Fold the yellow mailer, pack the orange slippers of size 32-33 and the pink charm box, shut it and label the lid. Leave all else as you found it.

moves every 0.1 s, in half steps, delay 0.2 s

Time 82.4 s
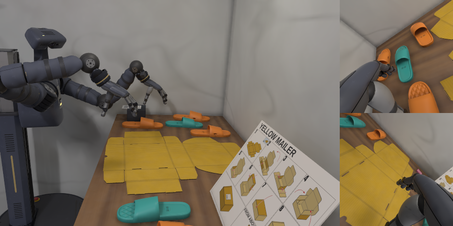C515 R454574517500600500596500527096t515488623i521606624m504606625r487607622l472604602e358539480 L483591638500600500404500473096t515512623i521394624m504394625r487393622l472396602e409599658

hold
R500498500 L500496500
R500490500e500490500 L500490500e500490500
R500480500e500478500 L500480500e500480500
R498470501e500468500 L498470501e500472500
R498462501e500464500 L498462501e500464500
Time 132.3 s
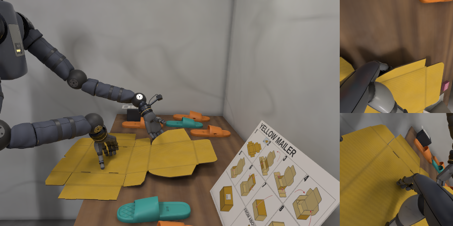C515 R440623516517599502498498600096t515487623i521606624m504605625r487607622l472604602e382568434 L500606559555513418479407471096t515512623i521394624m504393625r487393622l471396602e392555588

Rt501502501 L480470504508526477500
Rm500505501 L478470505509526479500
Rm500505500 L475470504509526479500l500498499
L473470505510526476500
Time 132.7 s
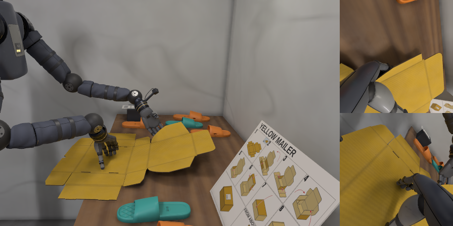C515 R440623516517599503498498600096t515487623i521606624m504605625r487607622l472604602e381569434 L495599559543510410458414470096t515512623i521394624m504393625r487393622l472398603e384560594

Rm500505500 L469470505510524476500i500502501m500502500l500497498
Rm500505500 L466468505512524475500
L462470505512524475500m500503500l500499500
Rm500506500 L460472506511522474500i500504501m500503501
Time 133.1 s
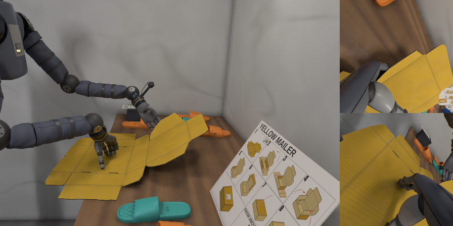C515 R440623516517599502498498600096t515488623i521606624m504605625r487607622l472604602e381568434 L488593560527512405438426473096t515512623i521392623m504392625r487393622l472396603e379563599

L460474506511522474500m500503501
L457478505513522473500i501504501
L454480504512520471500
Rt500502501 L451482506512518471500i501504502
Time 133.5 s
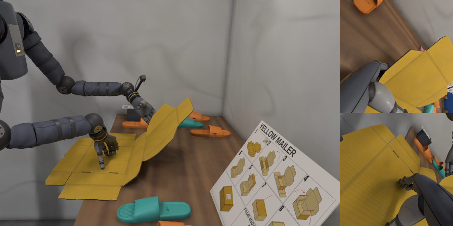C515 R440623516517599502498498600096t515488623i521606624m504607625r487607622l472604602e382568434 L478587561514516402421442479096t515512623i521393624m504393625r487393622l472395602e372565604

L450486504512518471500i500505502
L450490504509516470500i500504501
Rm501501500 L446494504508514468500
L440498503505514468500m501500500
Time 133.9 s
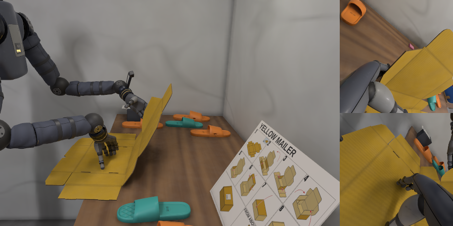C515 R440624516517599502498498600096t515487623i521606624m504609625r487607622l472604602e382569434 L467583562505523403408463486096t515512623i521394624m504394626r487393622l472395602e363568608

Rm500500501 L438504504503512467500i501505501m500499500
Rm500499501 L438508504502512465500
Rt501503501m501498501 L440514503502512465500i501506502
L443516504502510465500i500506502
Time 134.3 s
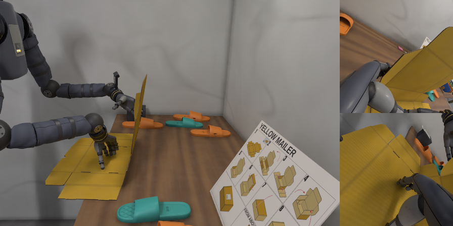C515 R440624516517599502498498600096t515487623i521606624m504610625r487607622l472604602e382569434 L454583563503526403401487494096t515512623i521396624m504394626r487393622l472395602e350572609

Rm501497501 L449518503501510468500i500508502
Rt501504501 L460516501500508475500i500508502
Rm501496501 L496504500500502496500
Rm501495501 L534492500499496519500i501505501
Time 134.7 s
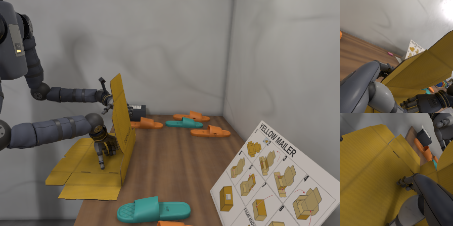C515 R440624516517599502498498600096t515487623i521606624m504609625r487607622l472604602e382569434 L442586564502526403401511501096t515512623i521401626m504394626r487393622l472395602e339575606

Ri500499500 L556486499498492530500i500504501
Rm501494502 L561486499498492535500
Rt501505502i500498500 L561490499498490535500
Rt501506502i500497501m501494502 L561494499496488534500
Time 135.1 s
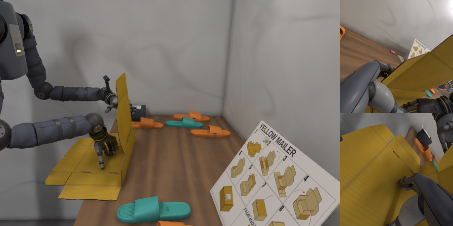C515 R440624516517599502498498600096t515486622i521605624m504609624r487607622l472604602e382569434 L449584564502525403400498497096t515512623i521405627m504394626r487393622l472395602e342574607

Ri500496501m501493502 L560498497496486534500i500501500
Rt501506502i500494502 L560502497495486532500i499500500
Rm501493502 L561506499493486533500i499499500
Rt501507502i500493502m501493502 L559510500493486533500
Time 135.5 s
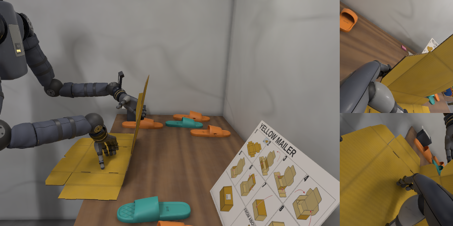C515 R440624516517599502498498600096t515487623i521604624m504608625r487607622l472604602e382569434 L461583563504523403404473489096t515512623i521405627m504394626r487393622l472395602e354571610

Ri500492502m501493502 L556514502491484530500
Ri500492502m501492502 L551516502488482529500i500499500
Rt502506502i500491502 L549520503488480529500i500498499
L548522504487480527500i500498499
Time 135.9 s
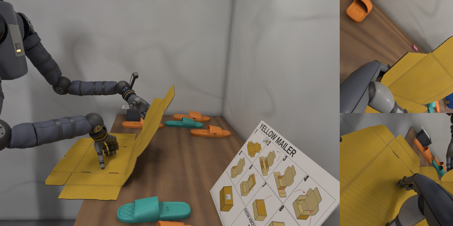C515 R440623516517599502498498600096t515488623i521603625m504607625r487607622l472604602e382569434 L473585563510519402415451482096t515512623i520404627m504394626r487393622l472395602e366567608

Ri500491502m501493501 L545526507489480526500i500497499
Ri500490503 L542528511489478526500
L539530518489476526500i501495499
L536530524489476526500i501495499
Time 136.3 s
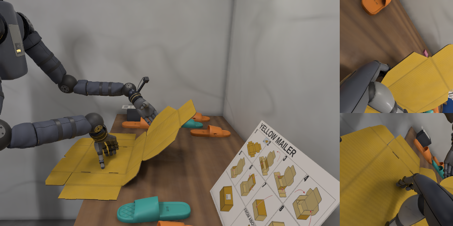C515 R440623517517599503498498600096t515488623i521602625m504606626r487607622l472604602e382569434 L484590564521513403430432475096t515512623i520400626m504394626r487393622l472395602e374564605

Ri501492501 L529528528493480524500i500496499
Ri501493501m501494500 L518526529498486522500
Ri501494501 L505522529512498518500
Ri501494501 L497520531523510517500
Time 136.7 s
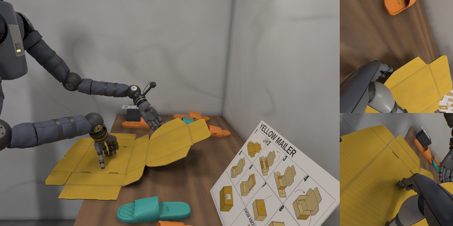C515 R440623517517599503498498600096t515489623i521600626m504604626r487607622l472604602e382569434 L491596570534512407449419471096t515512623i521395624m504394626r487393622l472395602e381560602

Rt502504501m500498500 L489516531526514515500
Ri501493502m500499501 L487512527525514512500
Ri501491503m500500501 L492506515515510506500
Rt502503501i501491502m500500501 L497502504
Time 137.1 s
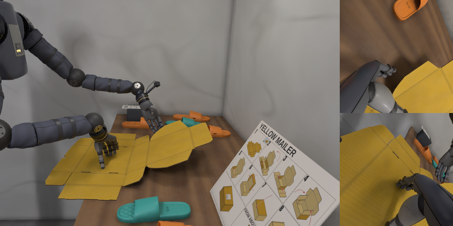C515 R440623516516599502498498600096t515489623i521602625m505603625r487607622l472604602e382569434 L489600576526530408456419461096t515512623i521394624m504394626r487393622l472395602e385556605

Ri501491502m500501501 L500504500501500502500
Ri501493501m500502500
Ri501497500
Ri501499500m500504500
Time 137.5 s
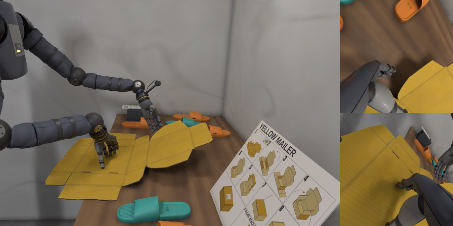C515 R440623516517599502498498600096t515489623i521597627m505603626r487607622l472604602e382569434 L488601578523534409457420459096t515512623i521394624m504394626r487393622l472395602e385554607

Ri501501500
Ri501502500m499502500
Ri501503499m499502500
Rt502502500i501503499
Ri501504499
Rt502501500
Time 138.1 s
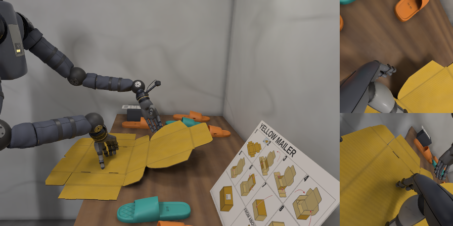C515 R440623516516599502498498600096t515490624i521600626m504607626r487607622l472604602e382569434 L488601578523534409456420459096t515512623i521394624m504394626r487393622l472395602e386554607

Ri501505498
Ri501505498
Rt502501500i501505498
Rt502502500i501506498
Ri501507497
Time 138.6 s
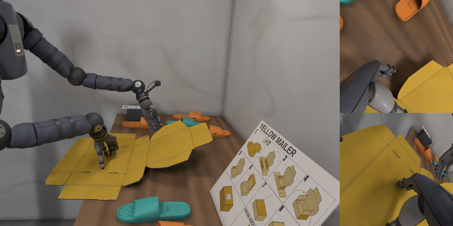C515 R440623516517599502498499600096t515490623i521602625m504607625r487607622l472604602e382569434 L488601577523534409456420459096t515512623i521394624m504394626r487393622l472395602e386554607

Ri502507497m500499500
Ri501505498
Ri501505498
Ri501505498
Rt503503501i501505498
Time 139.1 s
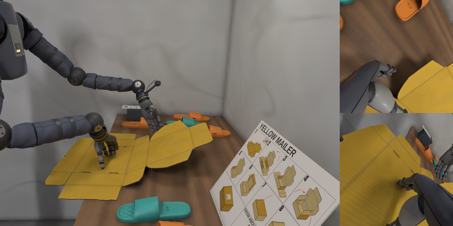C515 R440623516517599501498499600096t515490623i521605624m504608625r487607622l472604602e382569434 L488601577523534409456420459096t515512623i521394624m504394626r487393622l472395602e386554607

Rt503502500m500498501
hold
Ri500502499
hold
Ri499501500
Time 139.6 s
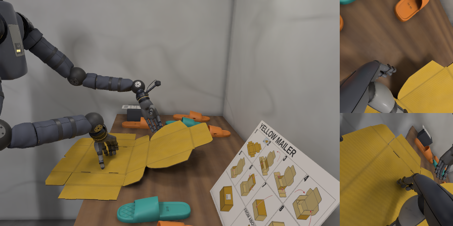C515 R440623516517599501498499600096t515489622i522608623m504607624r487607622l472604602e382569434 L488601578523534409456420459096t515512623i521394624m504394626r487393622l472395602e386554607

Rm500497502
Ri499500500
Ri500498501
hold
Ri500498501
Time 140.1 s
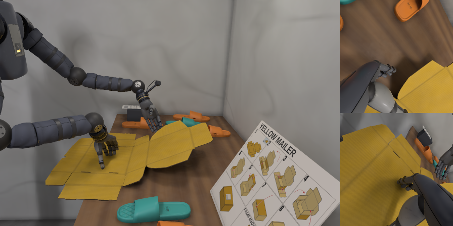C515 R440623516517599501498499600096t515489622i521609623m504607625r487607622l472604602e382569434 L488601578523534409456420459096t515512623i521394624m504394626r487393622l472395602e386554607

hold
Rm500497502
Rm500496502
hold
hold
Rm500496501
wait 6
Ri500499500
hold
hold
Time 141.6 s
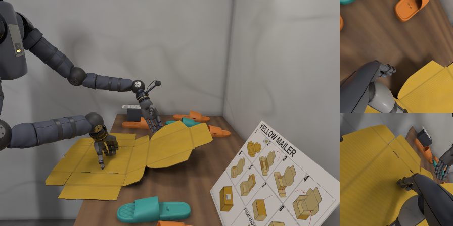C515 R440623516517599502497499600096t516489622i521606624m504607625r487607622l472604602e382569434 L488601578523534409456420459096t515512623i521394624m504394626r487393622l472395602e386554607

hold
hold
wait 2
Rt502503501 L490520490
Rm500495501 L475536479
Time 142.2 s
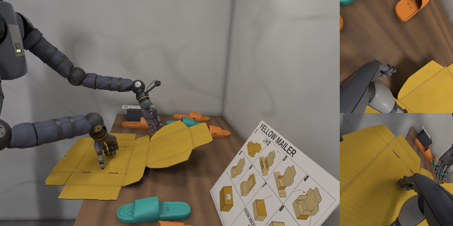C515 R440623516517599502497499600096t516489622i521606624m504607625r487607622l472604602e382569434 L488601578523534409456420459096t515512623i521394624m504394626r487393622l472395602e386554607

L458538477
Rt502503501 L449524482500502500500e446530518
L445496487500510500500
L445466487498520501500l500502501
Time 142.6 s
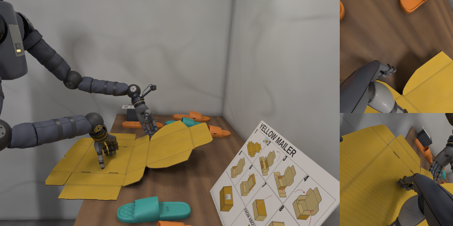C515 R440623516517599502498499600096t515489622i521606624m504606625r487607622l472604602e382569434 L479607573523535409456420459096t515512623i521394624m504394626r487393622l472395602e377560608

L445450470498526501500l500502501
Rm501496501 L447450452500526500500
L455460429500520500500
L464476413498514501500m500501500
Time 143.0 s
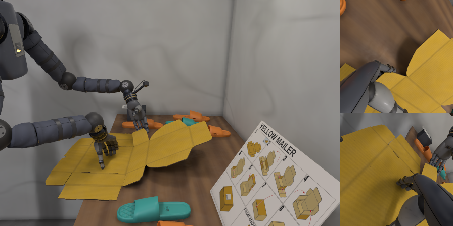C515 R440623516517599502498499600096t515489622i521605624m504606625r487607622l472604602e382569434 L468599569510535407451420465096t515512623i521394624m504393625r487393622l472397603e371562613

L481494406
Ri500499500m501497502 L493514408
Ri500498501 L504526427
Ri500497501 L508526452
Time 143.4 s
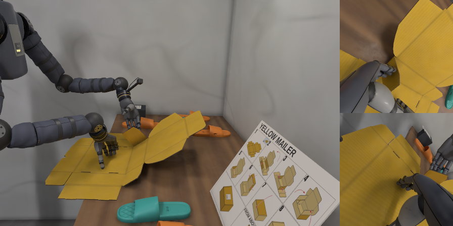C515 R440623516517599501498499600096t515489622i521605624m504606625r487607622l472604602e382569434 L461595551502534406448420469096t515512623i521394624m504393625r487393622l472397603e368565611

Ri500495501 L502502495
Ri500495501 L493474533
Ri500496501m500496501 L484456568
Ri500495501 L478452585
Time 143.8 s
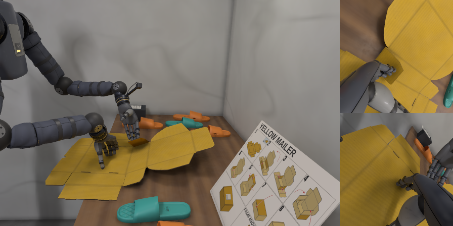C515 R440623516517599502498499600096t516489622i521603625m504607625r487607622l472604602e382569434 L461597544502534406448420470096t515512623i521394624m504394625r487393622l472397603e369566605

Rt501503500i500494501 L469456590e465482566
Ri500493502 L457466580499498498500
Ri500492502 L431484558499492494500
Ri500491503 L408500532500486491500
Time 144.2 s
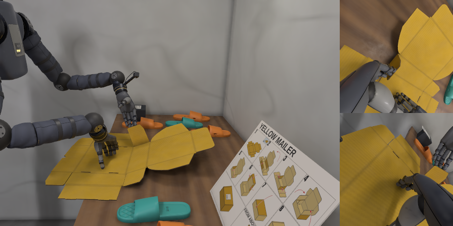C515 R440623516517599502498498600096t515489622i521602624m504606625r487607622l472604602e382569434 L455587562503534406448420469096t515512623i521394624m504394625r487393622l472397603e364564617

Ri500489503 L394510514499482489500
Ri500490502m500498501 L392512506499482489500
L393516503499484489500
Ri501491502 L395518500499484489500
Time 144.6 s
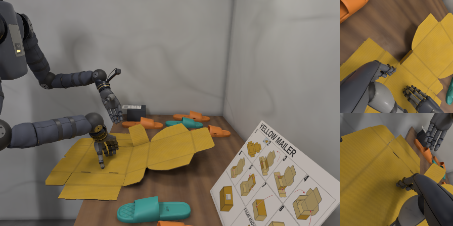C515 R440623516516599502498498600096t515490622i520601626m504605626r487607622l472604602e382569434 L435587569516534407447424464096t515512623i521394624m504394625r487393622l472397603e341564626

L397522490499482489500
L399526477498480492500
Ri501491502m500499500 L405532463497478495500
L413536449496478497500
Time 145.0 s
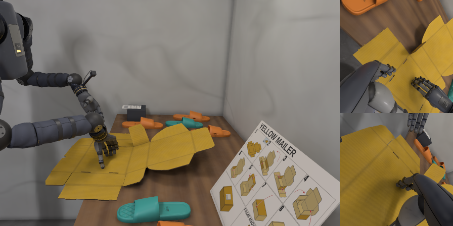C515 R440623516516599502498498600096t515490622i520601626m504605626r487607622l472604602e382569434 L410592568532531411446428456096t515512623i521394624m504394625r487393622l472397603e304559624

Rm501500500 L418540440496478500500
L420544436496478500500
L422546435497480499500
L427548437497480499500
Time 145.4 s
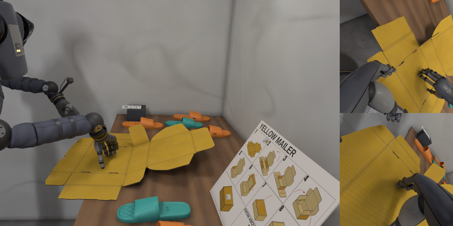C515 R440623516516599502498498600096t515490622i521601626m504605626r487607622l472604602e382569434 L394598558546528416452428450096t515512623i521394624m504394625r487393622l472397603e285557609

Rm500501500 L445562441497484499500
L466578446498492501500
Ri501491502 L488588452498498501500
L507584458
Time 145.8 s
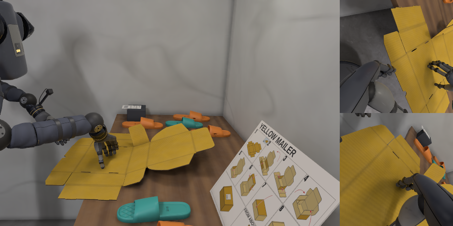C515 R440623516516599502498498600096t515490622i521601626m504606626r487607622l472604602e382569434 L379613544557526422458428445096t515512623i521394624m504394625r487393622l472397603e270551583

Rm500501499 L535556460
L557518462
L551484472
L531462486
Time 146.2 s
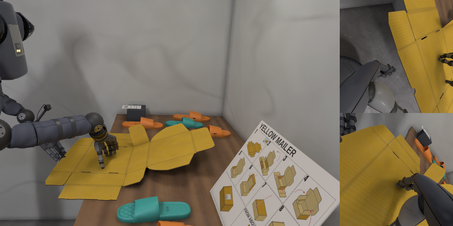C515 R440623516516599502498498600096t515490622i521601626m504606625r487607622l472604602e382569434 L385624535557525422458427446096t515512623i521394624m504394625r487393622l472397603e278559575

L516448496e493490479
L513444500i501500500e491488484
L521442500e497496495
Ri502491502 L530444500e505506504
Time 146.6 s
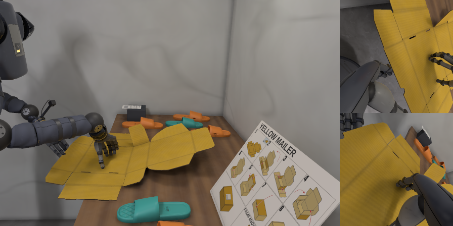C515 R440623516516599502498498600096t515490622i521601626m504607625r487607622l472604602e382569434 L389616533557526422459427446096t515512623i519393624m504394625r487393622l472397603e278558570

L537450501i503502501e516516512
L543456500e526524515
L550466500i504502501e537532518
L557474501i504503501e548538522
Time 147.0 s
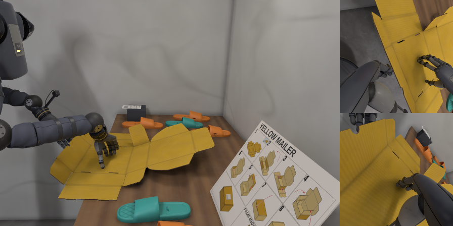C515 R440623516516599502498498600096t516490622i521601626m504607625r487607622l472604602e382568434 L396604533557526422459427446096t515512623i519393623m504394625r487393622l472397603e280561571

L563486502i505503501e555542527
L563496502e561542533
L556504502i505503502e558536537
L547512502i505502501e552528538
